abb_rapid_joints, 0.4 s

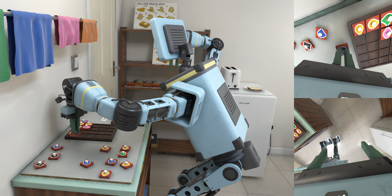R joints 38 129 34 120 143 -97 44, 311 -300 1133, 0 0 -100, 0 -100 0, 110. L joints 132 77 -87 92 92 -103 4, 475 525 936, 0 0 -100, -18 -98 0, 11. Torso joints 325. Base. Camera -266 1342 1392, 41 -87 -27, -90 -43 3
T_ROB_R: MoveAbsJ [37.7,129.2,33.8,120.5,143.5,-96.6,44.5], vmax, fine, tool0;
T_ROB_R: g_MoveTo 110.0;
T_ROB_L: MoveAbsJ [132.4,77.5,-87.1,91.8,92.3,-102.6,4.3], vmax, fine, tool0;
T_ROB_L: g_MoveTo 10.6;
Set_torso [324.7];
Set_base [0.0,0.0,0.0];

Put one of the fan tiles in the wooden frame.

T_ROB_L: MoveAbsJ [129.5,68.3,-85.0,95.6,93.7,-101.3,21.8], vmax, fine, tool0;
T_ROB_L: g_MoveTo 0.0;
Set_base [-0.1,0.2,0.0];
